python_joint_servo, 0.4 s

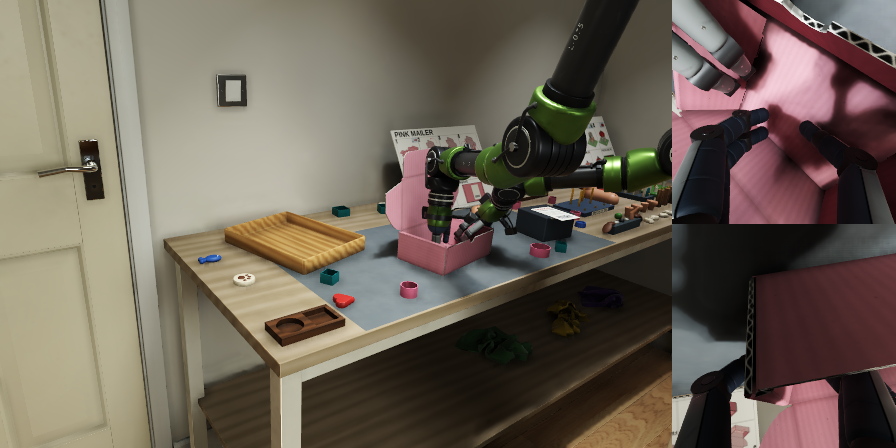R joints -25 2 76 -47 -66 -44, 552 -90 830, 54 18 -82, -16 98 11, 33, tips 0 -26 146, 12 25 147, -12 24 147. L joints -20 15 66 -6 -88 -35, 547 19 832, 29 -42 -86, -48 71 -51, 33, tips 0 26 146, 12 -24 147, -12 -24 147. Torso joints 764. Base. Camera -257 910 1277, 78 -54 -32, -56 -83 3
right.servo_j([-0.442, 0.034, 1.318, -0.816, -1.160, -0.776])
right.gripper.move(0.033)
right.move_thumb(0.000, -0.026, 0.146)
right.move_index(0.012, 0.025, 0.147)
right.move_middle(-0.012, 0.024, 0.147)
left.servo_j([-0.346, 0.259, 1.146, -0.096, -1.535, -0.615])
left.gripper.move(0.033)
left.move_thumb(0.000, 0.026, 0.146)
left.move_index(0.012, -0.024, 0.147)
left.move_middle(-0.012, -0.024, 0.147)
torso.move(0.764)
base.move(0.000, 0.000, 0.000)

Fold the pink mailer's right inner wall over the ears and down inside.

right.servo_j([-0.433, 0.033, 1.319, -0.816, -1.155, -0.784])
right.gripper.move(0.025)
right.move_thumb(0.000, -0.022, 0.145)
right.move_index(0.012, 0.024, 0.147)
right.move_middle(-0.012, 0.017, 0.147)
left.servo_j([-0.344, 0.259, 1.120, -0.094, -1.510, -0.616])
left.gripper.move(0.051)
left.move_thumb(0.000, 0.044, 0.149)
base.move(0.000, 0.000, -0.001)
